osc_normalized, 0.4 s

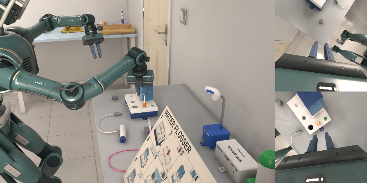R 623 -197 144, 18 30 -94, 92 -38 5, 26. L 462 222 209, 16 -42 -89, -93 -36 0, 21. Base. Camera 349 -1408 696, 19 90 -40, 98 -21 -1

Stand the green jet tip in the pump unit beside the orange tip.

[-0.094, -0.550, -0.037, 0.120, -0.019, -0.205, 0.53, 0.000, 0.000, 0.000, 0.000, 0.000, 0.000, 0.62, 0.000, 0.000, 0.000]
